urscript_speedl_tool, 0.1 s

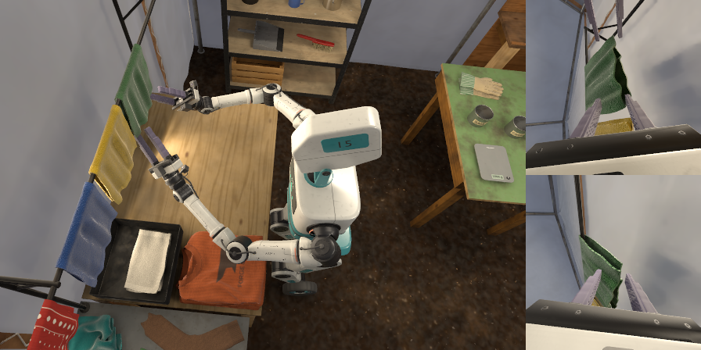R -353 1089 900, -66 -67 -34, -72 69 4, 56. L -368 1071 698, -53 -58 62, -72 69 4, 56. Base. Camera 2304, 5 89 45, 100 -6 0

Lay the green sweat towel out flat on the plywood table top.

speedl(in_tool([0.005, 0.001, 0.045, 0.00, 0.00, 0.00]), a=5) # right
rq_move(143) # right
speedl(in_tool([-0.015, 0.010, 0.028, 0.00, 0.00, 0.00]), a=5) # left
rq_move(143) # left
set_base([0.000, 0.000, 0.00])
